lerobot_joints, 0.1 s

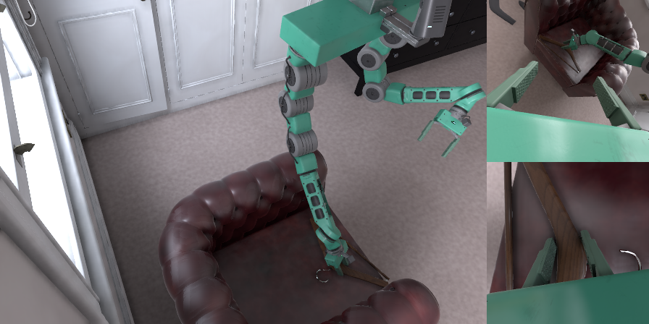R joints 12 -7 29 37 39 -42 137, 478 -264 9, 46 19 -87, 38 -92 0, 45. L joints 20 -20 31 110 120 -151 -163, 374 172 452, 17 -76 -62, -84 -44 30, 104. Torso joints 206. Base. Camera 739 -1055 1661, -47 37 -80, 57 82 4
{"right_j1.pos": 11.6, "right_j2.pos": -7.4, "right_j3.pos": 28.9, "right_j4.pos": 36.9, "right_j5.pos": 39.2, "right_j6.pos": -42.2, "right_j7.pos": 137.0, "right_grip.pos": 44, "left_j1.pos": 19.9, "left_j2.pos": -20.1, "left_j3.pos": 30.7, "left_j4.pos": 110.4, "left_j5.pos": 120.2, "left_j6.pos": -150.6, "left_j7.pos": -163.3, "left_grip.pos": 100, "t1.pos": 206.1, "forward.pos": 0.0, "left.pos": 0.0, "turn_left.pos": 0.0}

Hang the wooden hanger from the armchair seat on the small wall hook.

{"right_j1.pos": 11.5, "right_j2.pos": -9.8, "right_j3.pos": 30.9, "right_j4.pos": 38.6, "right_j5.pos": 38.7, "right_j6.pos": -43.6, "right_j7.pos": 138.6, "right_grip.pos": 34, "left_j1.pos": 19.9, "left_j2.pos": -20.2, "left_j3.pos": 30.7, "left_j4.pos": 110.5, "left_j5.pos": 120.2, "left_j6.pos": -150.6, "left_j7.pos": -163.3, "left_grip.pos": 100, "t1.pos": 206.2, "forward.pos": 0.0, "left.pos": -0.1, "turn_left.pos": 0.0}
